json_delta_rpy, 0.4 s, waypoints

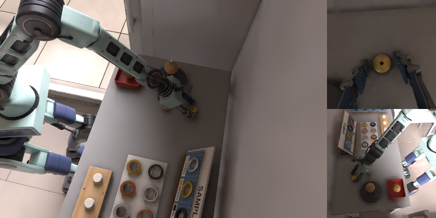R 670 -13 29, 58 0 -81, 0 -100 -1, 55. Camera 512 -493 952, 5 46 -89, 100 -6 2

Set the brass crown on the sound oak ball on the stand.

{"arm": {"position": {"x": 0.6, "y": -0.5, "z": -1.4}, "rotation": {"roll": -0.5, "pitch": 0.1, "yaw": -0.1}, "grip": 0.23}}
